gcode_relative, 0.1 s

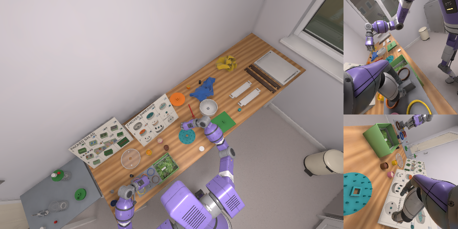R 569 -327 187, 58 -10 -81, 17 98 0, 32, tips 16 14 124, 15 79 126, 6 44 74, -10 40 66. L 395 169 178, 3 1 -100, 0 100 1, 0, tips 15 -36 123, 16 -58 125, 6 -45 63, -10 -42 56. Base. Camera 202 -55 1471, 36 -17 -92, -61 -79 -9

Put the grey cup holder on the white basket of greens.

T2 G91 G1 X1.0 Y-19.3 Z0.5 A0.0 B0.0 C0.0 S0.6
